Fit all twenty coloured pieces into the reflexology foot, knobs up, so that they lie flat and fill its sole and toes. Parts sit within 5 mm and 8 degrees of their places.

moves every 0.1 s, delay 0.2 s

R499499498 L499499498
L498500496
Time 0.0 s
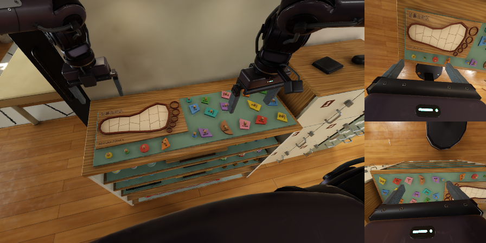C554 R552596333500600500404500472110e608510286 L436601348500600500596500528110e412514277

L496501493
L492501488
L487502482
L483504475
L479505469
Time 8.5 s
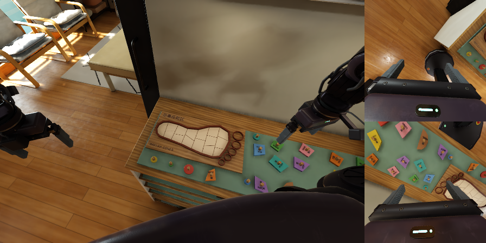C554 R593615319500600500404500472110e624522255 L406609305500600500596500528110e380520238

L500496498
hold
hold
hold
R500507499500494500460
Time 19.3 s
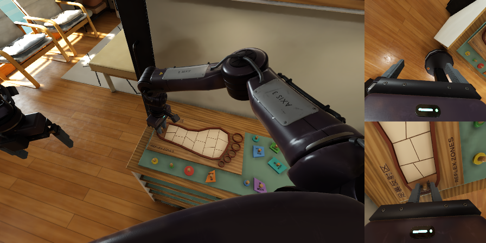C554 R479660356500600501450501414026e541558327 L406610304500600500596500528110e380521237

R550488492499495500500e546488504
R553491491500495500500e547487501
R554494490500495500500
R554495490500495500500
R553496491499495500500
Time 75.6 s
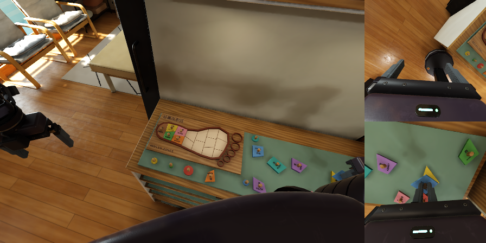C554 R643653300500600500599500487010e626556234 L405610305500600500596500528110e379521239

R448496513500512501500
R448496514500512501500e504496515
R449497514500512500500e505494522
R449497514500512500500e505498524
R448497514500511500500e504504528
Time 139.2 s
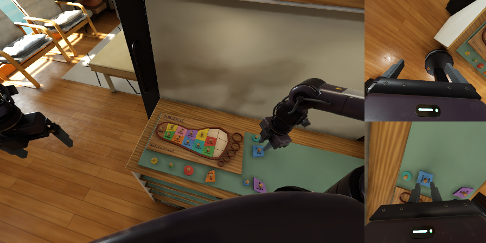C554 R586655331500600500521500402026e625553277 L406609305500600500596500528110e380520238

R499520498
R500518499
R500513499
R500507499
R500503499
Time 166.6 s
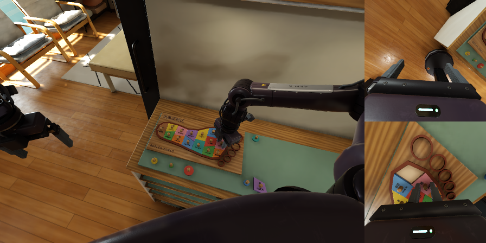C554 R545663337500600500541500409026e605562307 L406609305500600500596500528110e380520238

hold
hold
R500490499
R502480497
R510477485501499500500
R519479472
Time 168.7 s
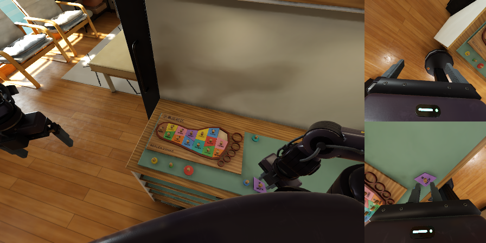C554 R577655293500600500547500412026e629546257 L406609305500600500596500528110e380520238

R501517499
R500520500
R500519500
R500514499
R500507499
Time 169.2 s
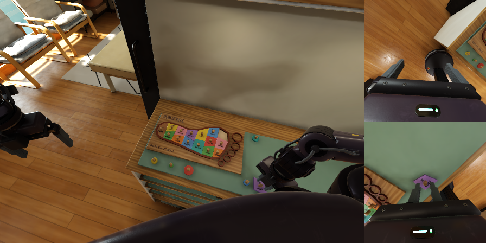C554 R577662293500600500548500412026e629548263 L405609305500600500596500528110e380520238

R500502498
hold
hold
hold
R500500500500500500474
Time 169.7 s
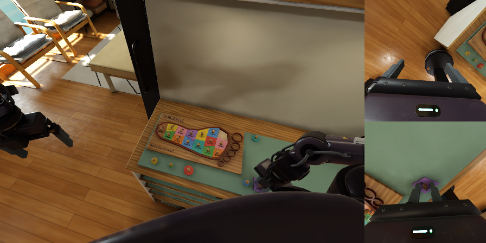C554 R577665293500600500548500412026e629549264 L406609305500600500596500528110e380521238

hold
R500499499
hold
hold
hold
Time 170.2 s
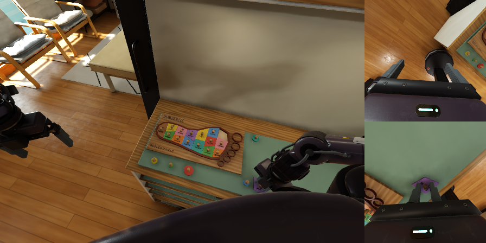C554 R577665293500600500548500412012e629549264 L406609305500600500596500528110e380520238

hold
hold
R500489499
R499478501
R492474512500501500500
R485475527500502500500
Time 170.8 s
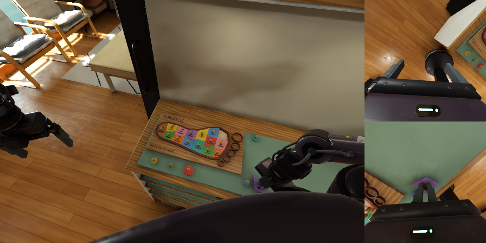C554 R576659294500600500547500412011e629547261 L406609305500600500596500528110e380520238

R480480539
R478486546500502499500
R476490548
R476493547500502500500
R476495546e478507546
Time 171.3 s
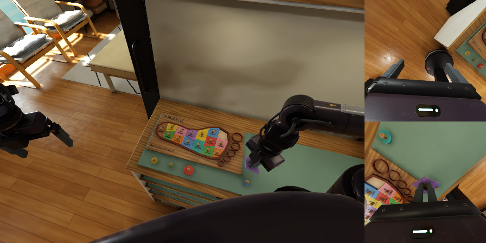C554 R565650318500600500544500410011e625553280 L406609305500600500596500528110e380520238

R476496546501502500500
R476499548501502500500
R476504546500502500500
R481512537
R486519526501501500500
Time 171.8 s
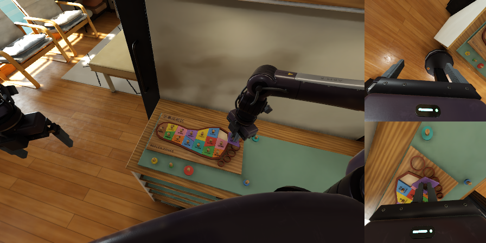C554 R552651344500600499541499409011e611557303 L406609305500600500596500528110e380520238

R494520513
R499516503
R501509498
hold
hold
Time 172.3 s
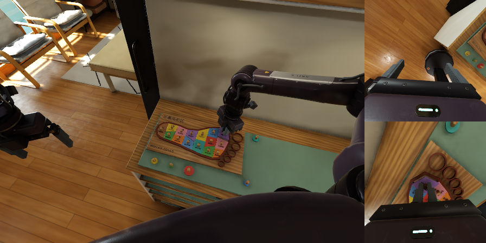C554 R549659349500600500540500408011e604561309 L406609304500600500596500528110e380521237

hold
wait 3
R501500499
R501502500500501500500
R500504500
R500505499e496498504
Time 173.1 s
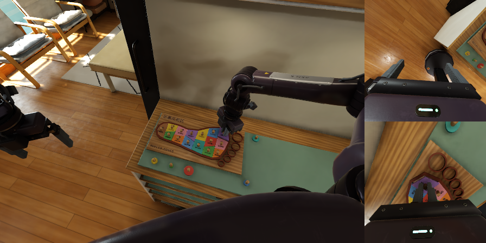C554 R550660349500600500540500408011e604561309 L406609305500600500596500528110e380520238

R500505499e497499503
R500503499
R501503499
R501502499500500500515
R500501499
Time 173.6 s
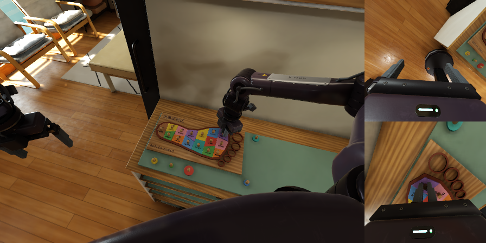C554 R550662349500600500540500408010e603561309 L406609305500600500596500528110e380520237

hold
hold
hold
hold
R500489498
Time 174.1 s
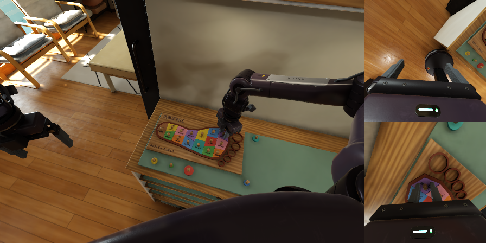C554 R549663349500600500540500408025e603562310 L406609305500600500596500528110e380520237

R498479496500499500500
R487476486
R474479474500499500500
R466484467500498500500
R463490463500498500500e486500512
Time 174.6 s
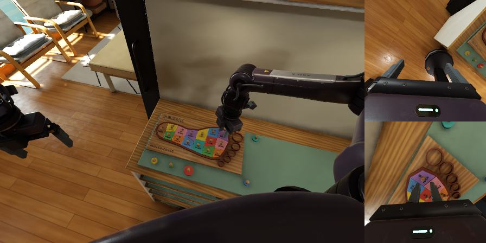C554 R542653341500600500541500409025e604559309 L406609305500600500596500528110e380520237

R462494461500498500500e477493518
R461497461500498500500e471488522
R462499461500498500500e464489523
R463500462e463495521
R467502466500498500500e463503517
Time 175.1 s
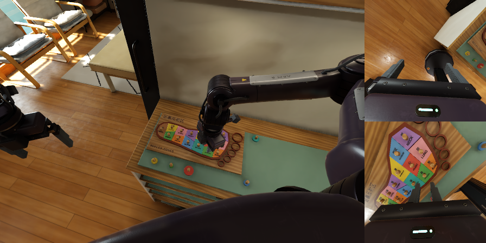C554 R523651323500600500544500410025e591556319 L406609305500600500596500528110e380520238

R472506470e463502514
R480508478499498501500e470496510
R488508487
R496505494500499500500
hold
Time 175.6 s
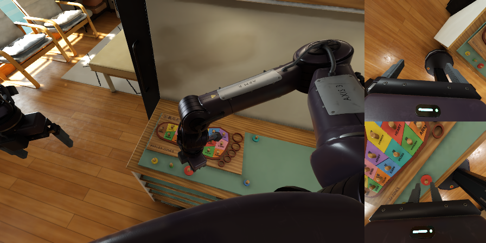C554 R509654309500600500547500412025e574555326 L406609305500600500596500528110e380520238

hold
hold
hold
hold
R501508499
R501517499
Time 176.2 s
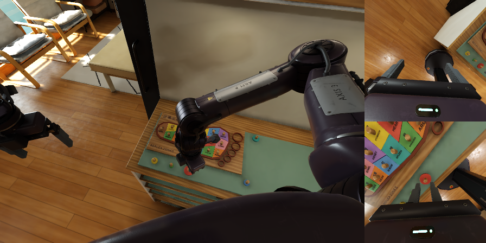C554 R509654309500600500547500412025e573556326 L406609305500600500596500528110e380520238

R501521499
R501519500
R501513500
R501507499500500501500
R502503499
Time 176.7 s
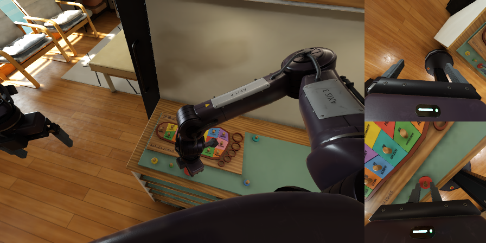C554 R509663309500600500547500412025e572561326 L406609305500600500596500528110e380520237

hold
hold
hold
R500500499500500500475
hold
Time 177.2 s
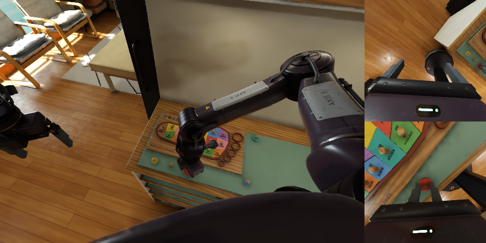C554 R509665309500600500548500412025e573562326 L406609305500600500596500528110e380520238

hold
R501499499
hold
hold
hold
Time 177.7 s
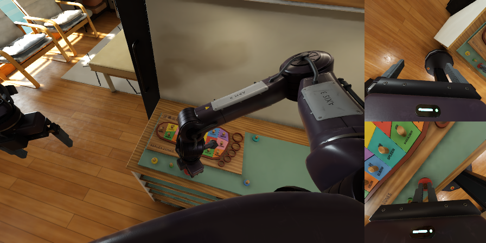C554 R509665309500600500548500412011e572562326 L406609305500600500596500528110e380520238

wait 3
R501490499
R503480501500501500500
R512476507500504500500
R522475514500507500500e526482493
R534480520500509500500e536483487
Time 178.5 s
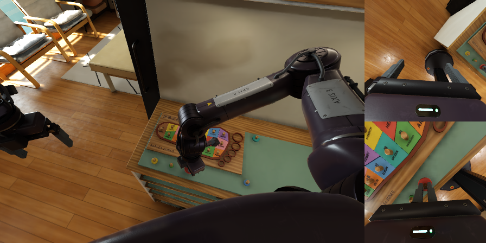C554 R511658310500600500545500411011e577558325 L406609305500600500596500528110e380520238

R541486524500510500500e543486482
R543490526500510500500
R543492527500510500500
R542495528500511499500
R542496528500511499500
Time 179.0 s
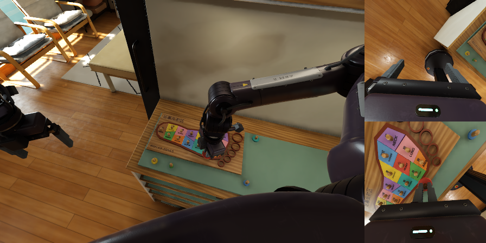C554 R531651324499600500528500404011e598552314 L406610305500600500596500528110e380521238

R543497527500510500500
R543499527501510500500
R542501527501510500500
R540505525500510500500e509498490 Le502499503
R532513520500509499500
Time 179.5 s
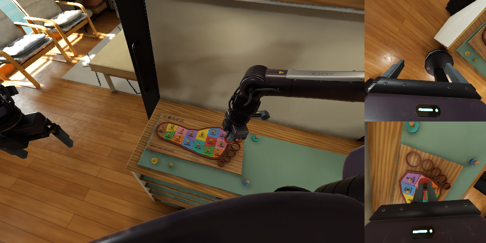C554 R555650339499600500508500400011e612551302 L406609305500600500596500528110e380521238

R521519514501508499500
R510519505
R502515501
R500508499
R500502498500500500500
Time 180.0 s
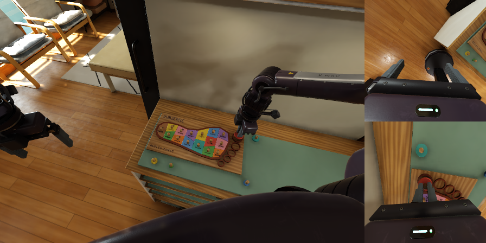C554 R565659346500600500497500400011e612553301 L406609305500600500596500528110e380520237

hold
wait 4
R499500499
R499502499
R500503499
R501503499
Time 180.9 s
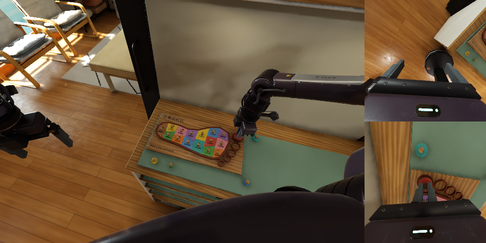C554 R565660346500600500497500400011e612553302 L406609305500600500596500528110e380520238

R500503499
R500503499
hold
hold
hold
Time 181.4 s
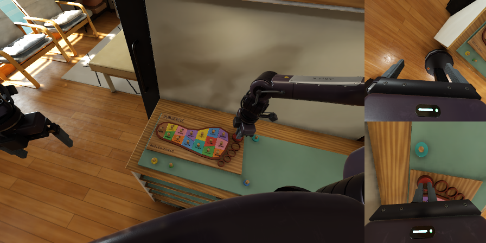C554 R565662346500600500497500400011e611553303 L406609305500600500596500528110e380520238

R500501499
R500502499500500500515
R500502499
hold
hold
hold
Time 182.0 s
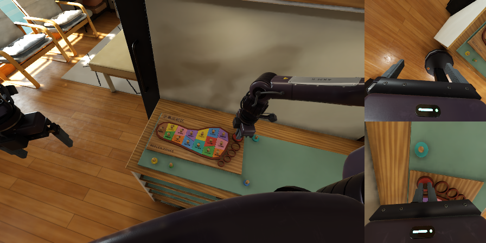C554 R565663346500600500497500400011e611554303 L406609305500600500596500528110e380520238

R500499499
R500497499
R500487499
R503477499500499500500
R519476498500495500500
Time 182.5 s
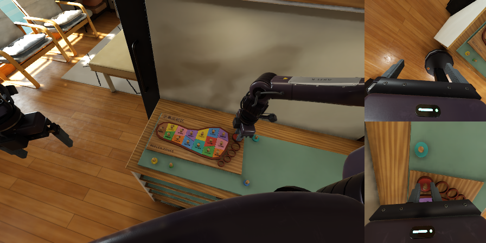C554 R565662346500600500497500400026e612553302 L406609305500600500596500528110e380520237

R535481498500491500500
R542490498500490500500
R540498499500490500500
R530503500500490500500
R518505500500490500500
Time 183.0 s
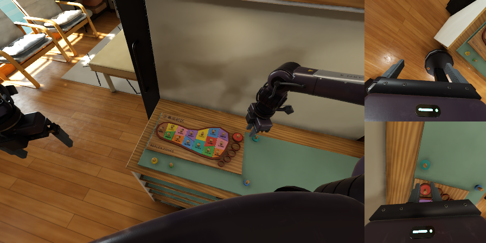C554 R580653346500600500510500401026e620552291 L406609305500600500596500528110e380520238

R507504499
hold
R500499498
hold
R500500499
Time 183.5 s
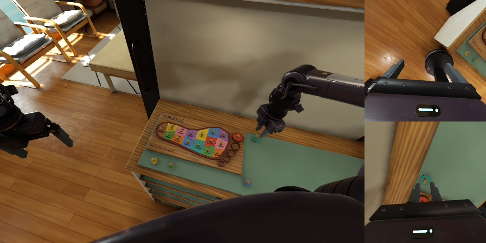C554 R587655346500600500521500402026e621552288 L406609305500600500596500528110e380520238

R500508499
R499517499
R500520499500499499500
R500518499
R499512499e495500509
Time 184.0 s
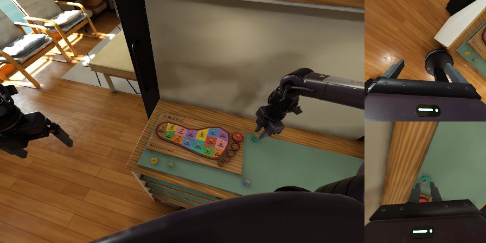C554 R587661346500600500521500402026e619553291 L406609305500600500596500528110e380520238

R499507499e496498507
R500502499
hold
hold
hold
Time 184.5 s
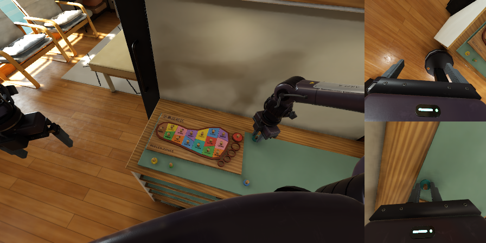C554 R587665346501600500522500402026e618553293 L406609305500600500596500528110e380520238

R500499499500500500474
hold
hold
hold
hold
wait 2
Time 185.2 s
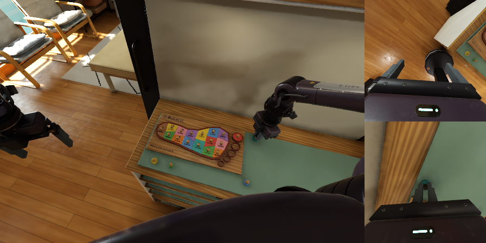C554 R587665346500600500522500402011e618553293 L406609305500600500596500528110e380520238

hold
R499491499
R498482498
R492475495
R483473492
R471478487
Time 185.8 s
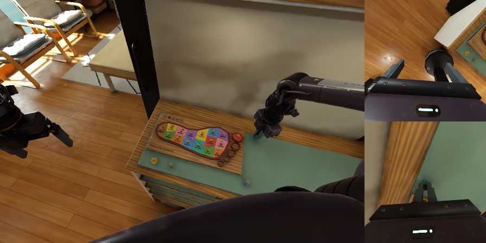C554 R585658345500600500522500402010e620552290 L406609305500600500596500528110e380520238

R462484483
R459491481500500500500
R460498482
R471509485
R482517491
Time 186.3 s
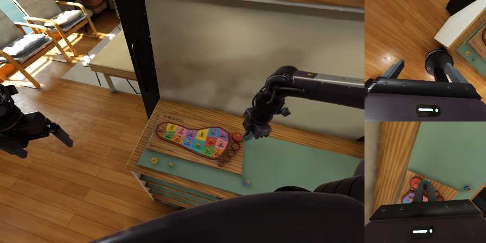C554 R566651337501600500522500402010e618552294 L406609305500600500596500528110e380520238

R492518495e492501512
R499514498
R501507500
hold
hold
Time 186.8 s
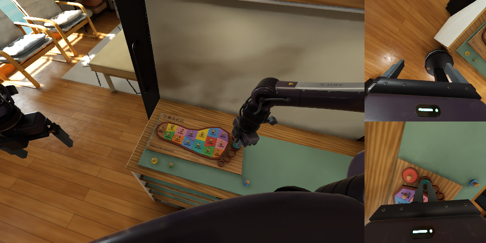C554 R562659335500600500522500402010e614553298 L406609305500600500596500528110e380520238

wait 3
R499501499
R499503499
R500503499
R500503499
R500503499
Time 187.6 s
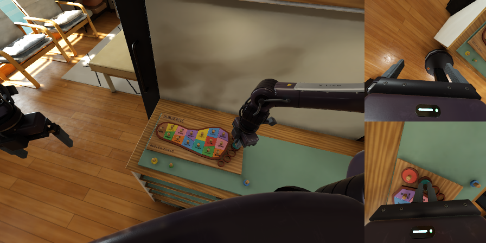C554 R561660335500600500522500402010e614553299 L406609305500600500596500528110e380520238

R500502499
R500501499
hold
hold
R500501499
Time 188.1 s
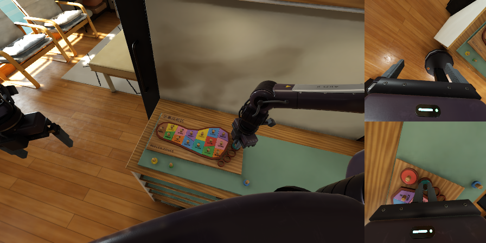C554 R561662335500600500522500402010e614553299 L406609305500600500596500528110e380520238

R500503499500500500515
hold
hold
hold
hold
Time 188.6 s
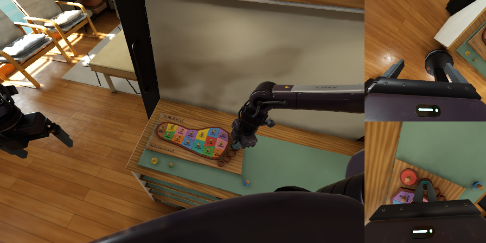C554 R561663335500600500522500402010e613554300 L406609305500600500596500528110e380520238

hold
R500497499
R500488499
R497478499500498500500
R482477496500492500500
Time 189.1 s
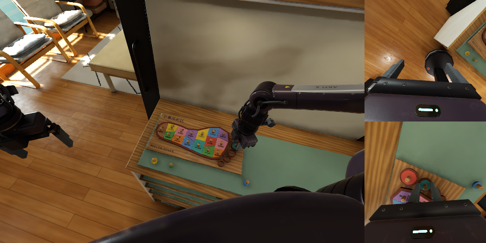C554 R561659335500600500522500402025e614553299 L406609305500600500596500528110e380520238

R465481492500487500500
R455487491500485500500e475495530
R450491491500484500500e467494533
R449494490500484500500e463498533
R449495489500484500500e459498531
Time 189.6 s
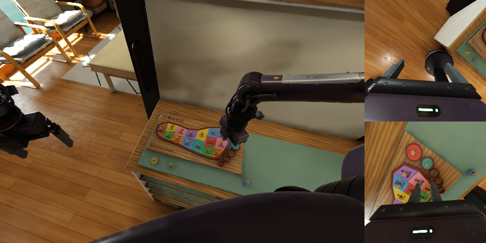C554 R543652332500600500544500410025e605550309 L406609305500600500596500528110e380520238

R449497489500484500500
R449497490500484501500
R449498490500484501500
R449499490500484500500
R449500490500485500500e447501515
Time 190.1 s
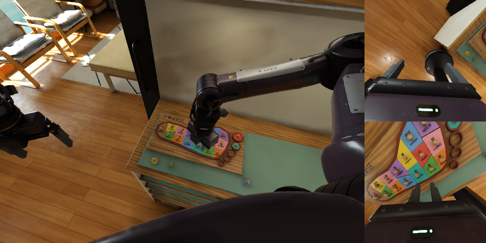C554 R511650326500600500571500430025e581550324 L406609305500600500596500528110e380520237

R449501490500485501500e448500510
R450502490500484501500
R451503490500484500500
R456503492500484500500
R463504493500484501500
